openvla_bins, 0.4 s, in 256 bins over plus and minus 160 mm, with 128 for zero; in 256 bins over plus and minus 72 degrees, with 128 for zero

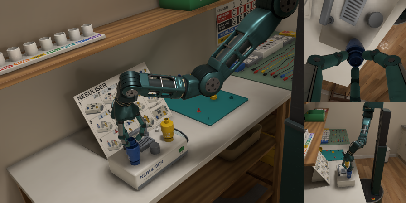R -77 132 1152, 15 89 44, 63 25 -73, 34, tips 0 -25 152, 22 13 152, -23 13 152. Base. Camera 827, -13 -88 -47

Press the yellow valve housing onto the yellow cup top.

127 116 122 128 128 128 65 128 127 128 128 128 128 128 128 128 128 128 128
